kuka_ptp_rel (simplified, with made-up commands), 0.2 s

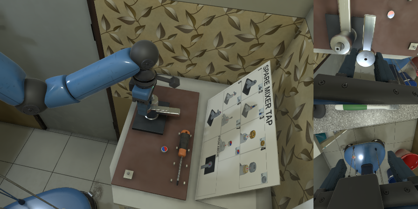R joints -20 9 105 0 -113 20, 454 -81 141, 0 0 -100, 0 -100 0, 94. L joints 23 16 96 0 -113 149, 488 391 153, 0 0 -100, -13 -99 0, 40. Torso joints 803. Base. Camera 583 -70 786, -7 60 -80, 99 16 3

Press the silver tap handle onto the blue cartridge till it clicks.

L: PTP_REL {A1 3.80, A2 4.26, A3 -3.97, A4 -0.01, A5 -0.28, A6 -3.80}
L: GRIP(0.5)
